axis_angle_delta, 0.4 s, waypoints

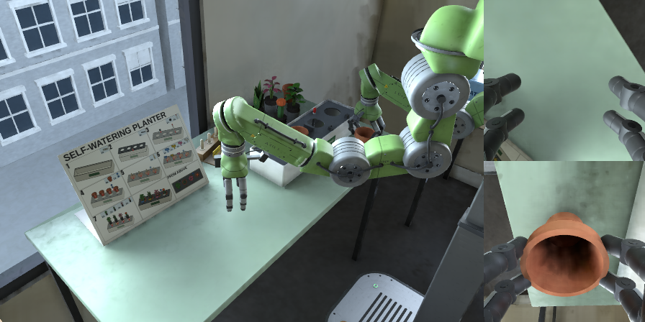R 384 -236 887, 0 -18 -98, 100 -1 0, 61, tips 19 -38 146, 18 39 146, -18 38 146, -18 -38 146. L 429 446 999, 0 0 -100, -76 65 0, 78, tips 18 47 146, 18 -47 147, -18 -47 147, -18 47 147. Base. Camera -139 1027 1744, 54 -58 -61, -73 -68 0

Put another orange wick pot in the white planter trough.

right position: 4.9 2.0 9.1; rotation: -0.84 0.53 0.15 0.1; gripper: 4.6; thumb: -0.1 2.9 -0.8; index: 0.0 -4.3 -1.5; middle: 0.0 -4.2 -1.5; ring: 0.0 4.2 -1.5
left position: 0.0 0.0 0.0; gripper: 7.7; index: 0.0 0.0 0.0; middle: 0.0 0.0 0.0; ring: 0.0 0.0 0.0
base: 0.0 0.0 0.0
